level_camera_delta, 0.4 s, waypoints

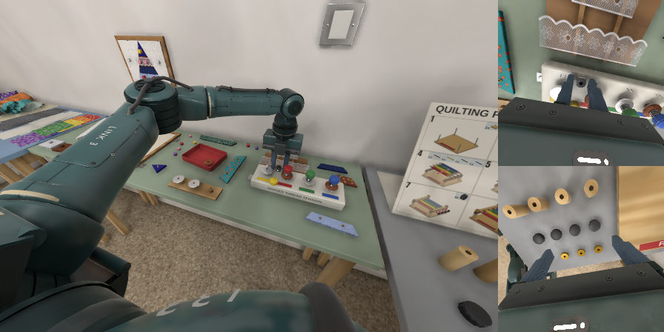R 544 264 14, 0 100 0, 94 0 -35, 110. L 100 354 427, 0 100 0, 94 0 -35, 27. Base. Head 21 40. Camera 406, 0 64 77, 100 0 0

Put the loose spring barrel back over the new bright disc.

L500503500500500500500 B500500500
